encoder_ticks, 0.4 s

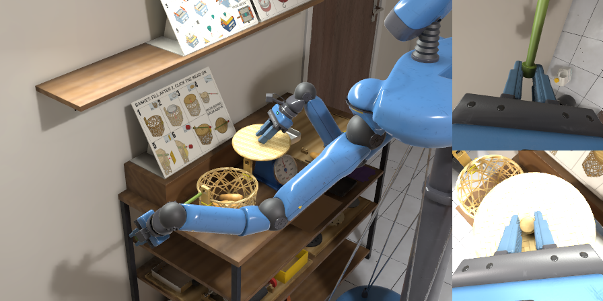R joints -39 30 118 6 -107 166, 505 150 1076, 45 48 -75, 81 -58 11, 24. L joints 63 47 65 38 -88 35, 511 751 994, 70 1 -72, -72 -1 -70, 20. Torso joints 624. Base. Camera -560 1600 2140, 55 -65 -53, -76 -65 0
1610,2393,3388,2114,833,3935,24,2761,2584,2790,2480,1048,2449,20,624,0,0,2048

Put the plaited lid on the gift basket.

1478,2460,3235,2064,904,3902,14,2761,2584,2790,2480,1047,2450,10,624,0,0,2048
